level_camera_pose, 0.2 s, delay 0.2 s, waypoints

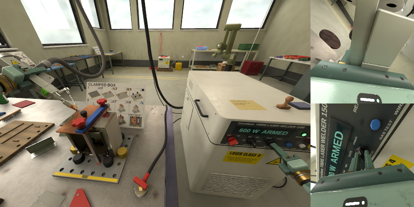R 593 451 325, 9 1 100, 59 80 -6, 15. L -539 136 491, 11 2 99, 71 -70 -6, 48. Base. Head 9 31. Camera 515, 0 52 85, 100 0 0
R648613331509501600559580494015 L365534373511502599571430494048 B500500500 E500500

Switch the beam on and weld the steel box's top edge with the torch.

R649613331509500600560580494015 L366533372512502599571430493037 E501500
